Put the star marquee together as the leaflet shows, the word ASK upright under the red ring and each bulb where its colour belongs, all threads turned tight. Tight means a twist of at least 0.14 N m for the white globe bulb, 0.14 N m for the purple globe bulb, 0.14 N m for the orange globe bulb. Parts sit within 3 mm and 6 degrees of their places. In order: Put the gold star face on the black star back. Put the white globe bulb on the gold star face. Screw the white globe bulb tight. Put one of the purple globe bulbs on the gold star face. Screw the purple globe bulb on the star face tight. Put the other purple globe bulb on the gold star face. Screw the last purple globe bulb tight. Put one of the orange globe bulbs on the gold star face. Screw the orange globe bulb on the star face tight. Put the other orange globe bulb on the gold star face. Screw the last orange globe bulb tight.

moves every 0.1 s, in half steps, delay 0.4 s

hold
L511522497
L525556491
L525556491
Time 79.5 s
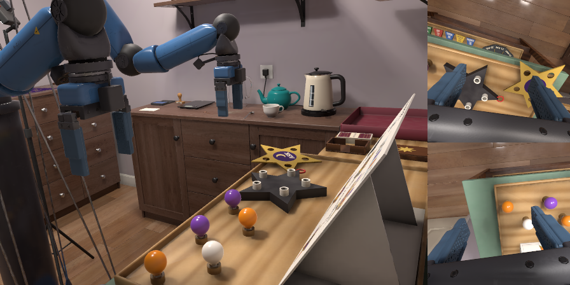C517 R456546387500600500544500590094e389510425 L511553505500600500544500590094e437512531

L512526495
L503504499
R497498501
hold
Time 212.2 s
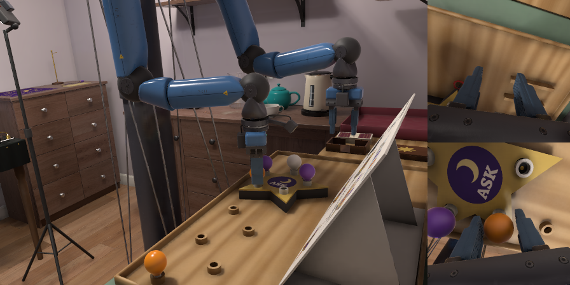C517 R525590465500600500490500401049e449526489 L592574504499600500589500455048e533521557

R500500500500402500500
R500500500500402500500
R500498500500402500500
R500498500500402500500
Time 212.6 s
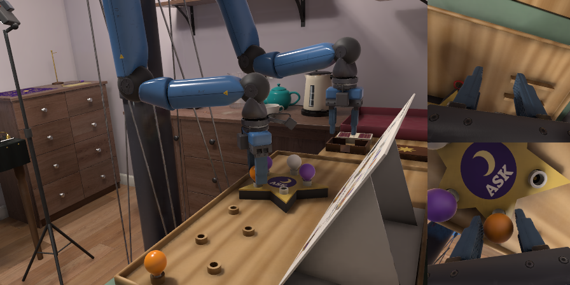C517 R525589465500600500539500408049e449526489 L592574504499600500589500455048e533521557

R500500500500402500500
R500500500500404500500
R499498502500402500500
R499498502500402500500
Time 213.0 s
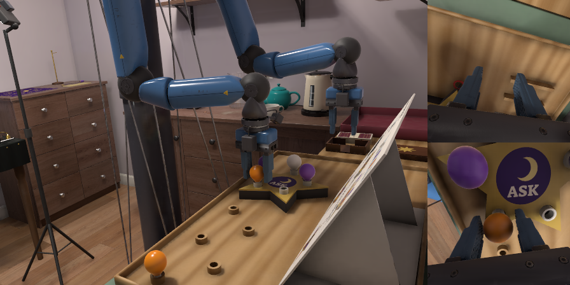C517 R525589465500600500591500459049e449526489 L592574504499600500589500455048e533521557

R498500499500410500496
R498500499500444500500
R500500500500480500500
R500500500500498500496
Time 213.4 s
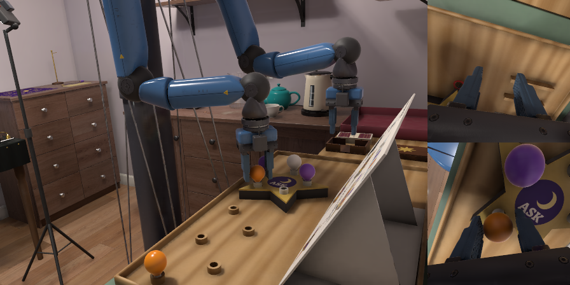C517 R525589465500600500595500532049e449526489 L592574504499600500589500455048e533521557

hold
R500500500500500500496
hold
R500500500500500500496
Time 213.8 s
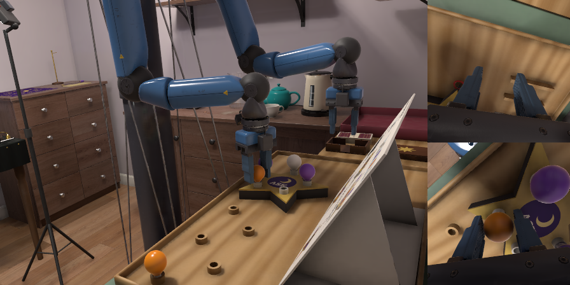C517 R525589465500600500584500555041e449526489 L592574504499600500589500455048e533521557

hold
R500500500500500500496
R500500500500508500500
R500500500500542500500
R500500500500578500500
R500500500500594500500
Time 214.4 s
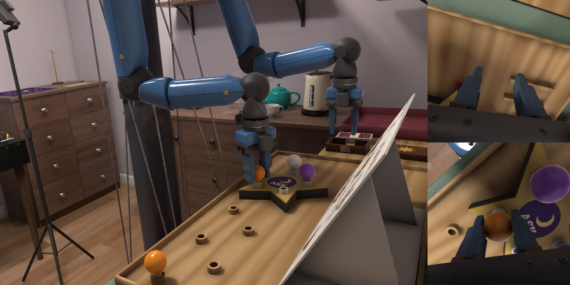C517 R525589465500600500584500555039e449526489 L592574504499600500589500455048e533521557

R500500500500598500500
R500500500500598500500
R500500500500598500500
R502500501500598500500
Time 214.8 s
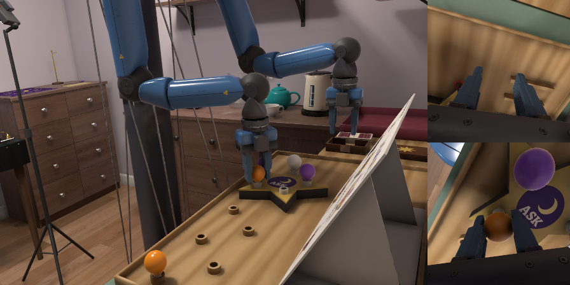C517 R525589465500600500600500508039e449526489 L592574504499600500589500455048e533521557

R502500501500590500500
R500500500500556500500
R500500500500520500500
hold
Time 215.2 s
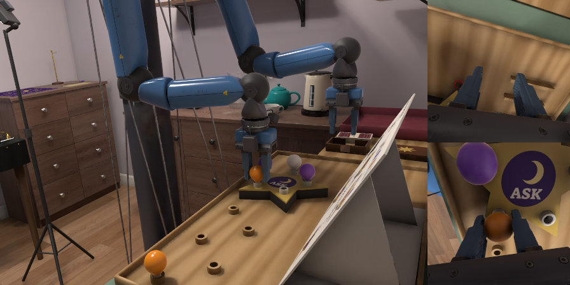C517 R525590465500600500579500438039e449526489 L592574504499600500589500455048e533521557

R500500500500502500500
hold
R500500500500508500500
R500500500500542500500
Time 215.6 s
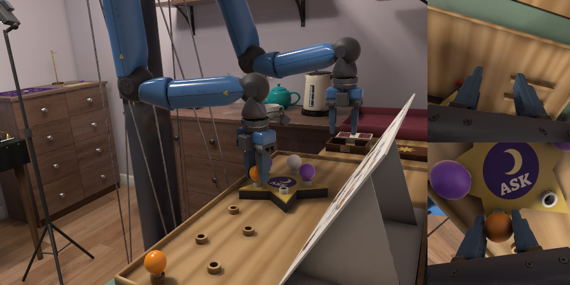C517 R525590465500600500561500421039e449526489 L592574504499600500589500455048e533521557

R500500500500578500500
R500500500500596500500
R500500500500592500500
R500500500500558500500
hold
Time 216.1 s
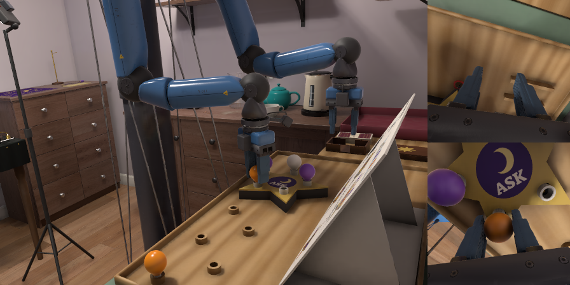C517 R525590465500600500534500406040e449526489 L592574504499600500589500455048e533521557

R500500500500504500500
hold
R500500500500500500510
hold
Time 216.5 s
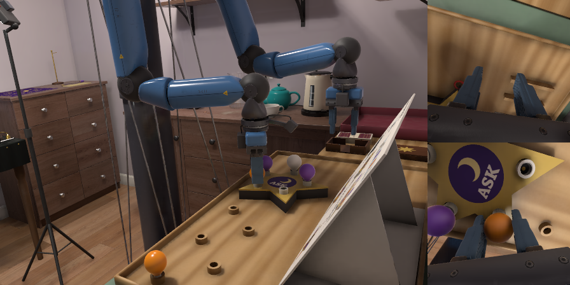C517 R525590465500600500491500400039e449526489 L592574504499600500589500455048e533521557

hold
hold
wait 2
R500492500
R500464500
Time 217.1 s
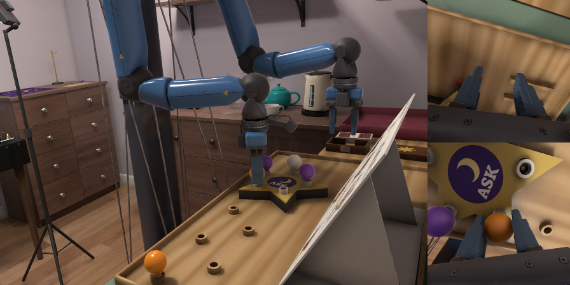C517 R525590465500600500491500400049e449526489 L592574504499600500589500455048e533521557

R496438495500498500507
R478442468500480500500
R458464438500458500500
R446486418499446502500
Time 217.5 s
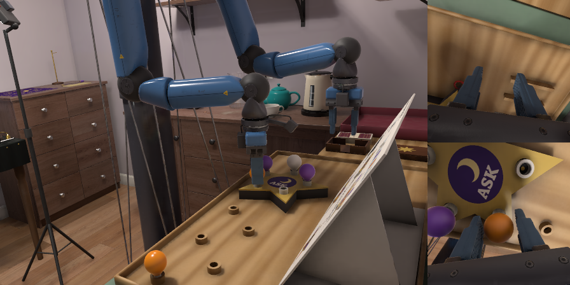C517 R525588465500600500491500400049e448526489 L592574504499600500589500455048e533521557

R439498409499440502500
R438500407500436500500
R439502405500436500500
R439502405499436502500
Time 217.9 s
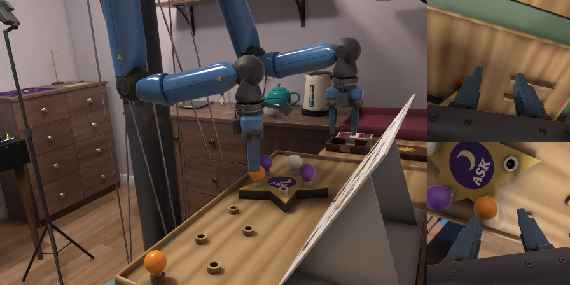C517 R519578456501600500512500401056e446526490 L592574504499600500589500455048e533521557

R436502406497436501500
R436502406497436501500
R437502404499438502500
R437500404499436502500
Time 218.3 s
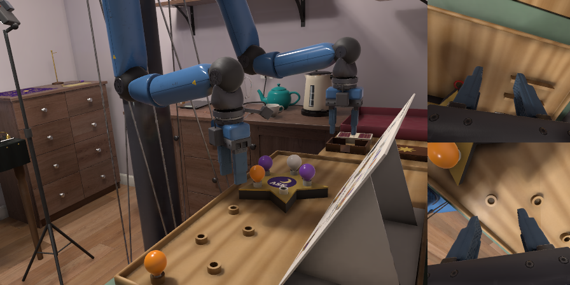C517 R505578435501600501556501417056e448526489 L592574504499600500589500455048e533521557

R437500404497436501500
R439502405497436501500
R439502405499438502500
R440504408499440502500
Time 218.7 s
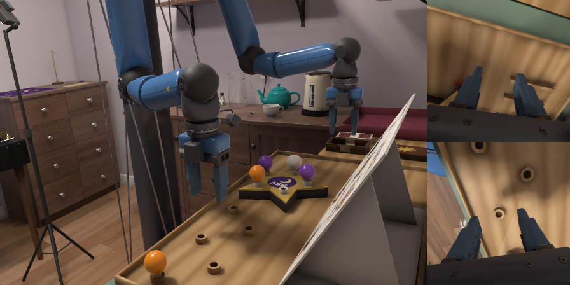C517 R492578415500600501588500453056e452525482 L592574504499600500589500455048e533521557

R444510417498444499500
R463524445498462499500
R483534476499484502500
R494524495
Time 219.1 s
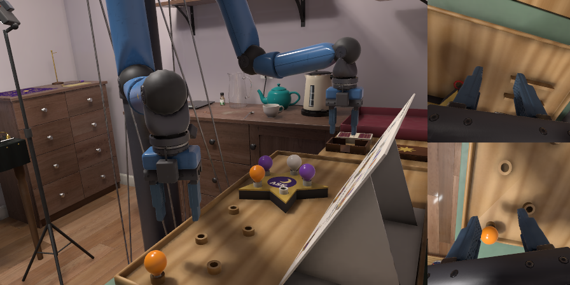C517 R478579394500600501600500499056e454523468 L592574504499600500589500455048e533521557

R498508499497498501500
hold
R500498500500500500500
hold
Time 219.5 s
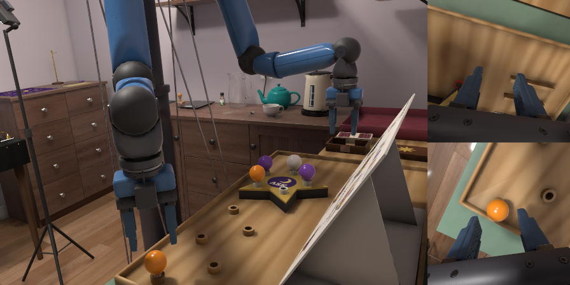C517 R472584384500600501598500522056e454521462 L592574504499600500589500455048e533521557

hold
R502532501
R501560503
R501556503
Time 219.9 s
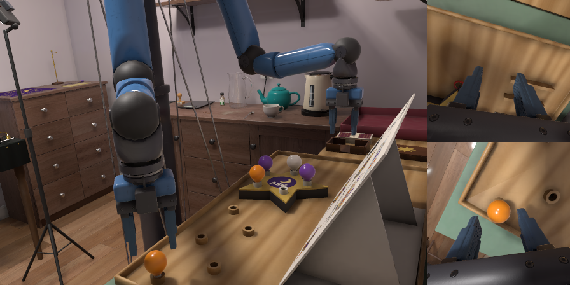C517 R472585384500600500598500522056e454521462 L592574504499600500589500455048e533521557

R499536502498500499496
R500518500
hold
hold
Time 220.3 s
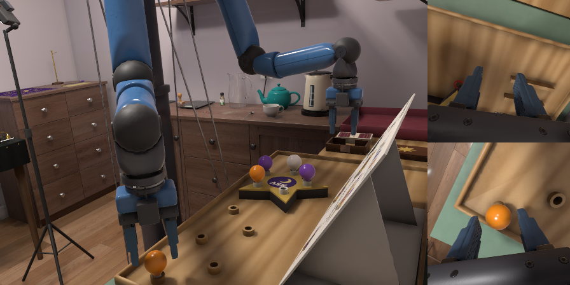C517 R472593385500600501598500522056e454521461 L592574504499600500589500455048e533521557

R499500502500500500496
hold
R500500500500500500496
hold
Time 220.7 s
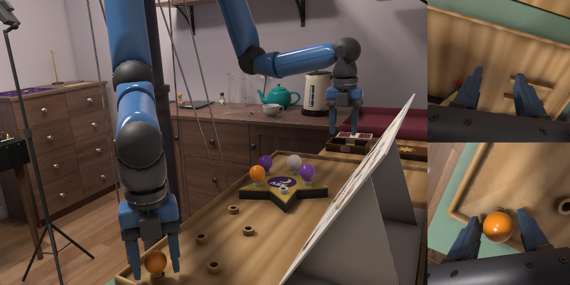C517 R472596384500600500598500522052e454521461 L592574504499600500589500455048e533521557

R500498500500500500496
hold
R499500502500500500496
hold
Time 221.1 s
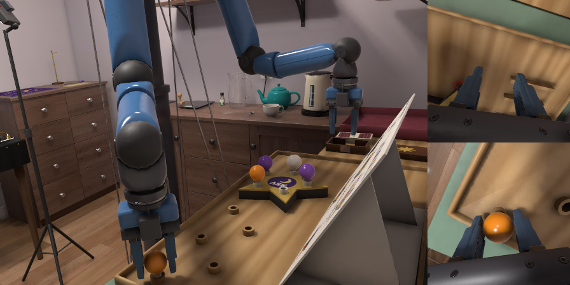C517 R472597385500600500598500522044e454521461 L592574504499600500589500455048e533521557

R500496500500500500496
R500476500500498500500
R502452501500490500500
R507432508502460501500
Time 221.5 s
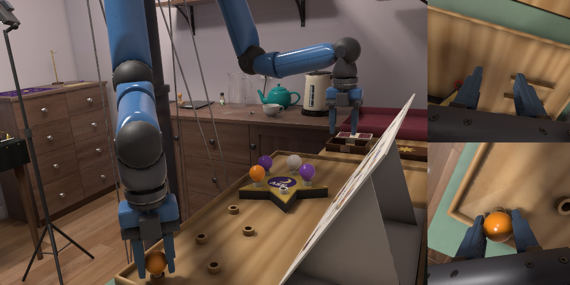C517 R472596385500600500598500522039e454521461 L592574504499600500589500455048e533521557

R519422519502426501500
R540446541500404500500
R561480561500394500500
R571496571500390500500
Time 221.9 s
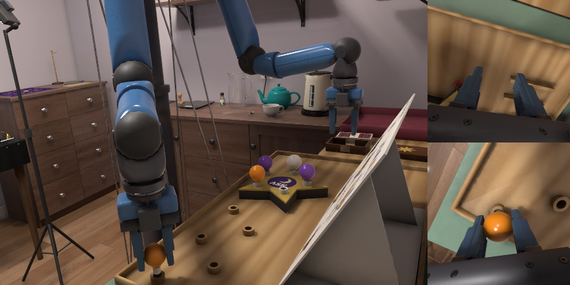C517 R472589385500600500596500529039e454522463 L592574504499600500589500455048e533521557

R573500572500390500500
R571502571502390501500
R570500573502390501500
R571500571501390498500
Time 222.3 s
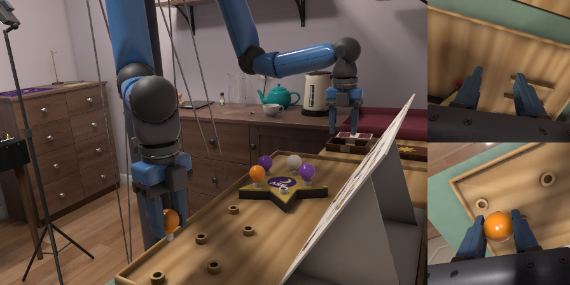C517 R482580395500600499551501586039e455524472 L592574504499600500589500455048e533521557

R571500571501390498500
R571500571501392498500
R573500572501390498500
R573500572503390499500
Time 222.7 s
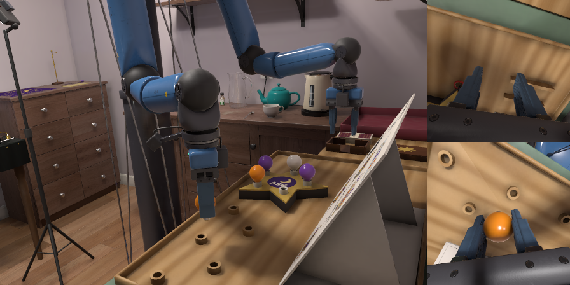C517 R498580411499600500469500595039e455525479 L592574504499600500589500455048e533521557

R571500571502390501500
R571500571501390498500
R573500572501390498500
R574500570501392498500
